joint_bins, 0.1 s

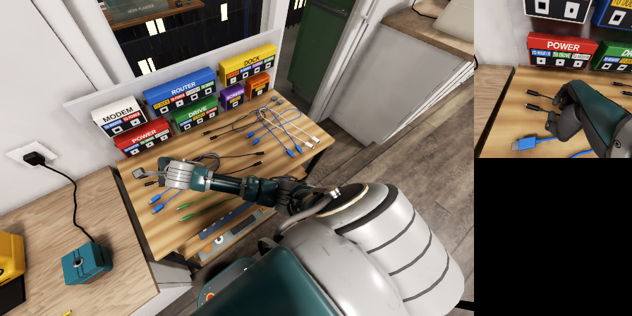R joints 19 22 -46 102 2 -63 81, 534 11 22, 15 44 -88, 94 -34 -1, 5, tips 17 33 107, 18 62 108, 6 44 74, -10 40 66, -22 39 60. Torso joints 755. Base. Head -34 57. Camera 110 -42 663, 44 -30 -84, -57 -83 0

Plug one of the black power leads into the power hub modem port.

129 127 128 127 128 128 128 16 128 128 128 128 128 128 128 128 128 128 128 128 128 128 128 128 128 128 128 128 128
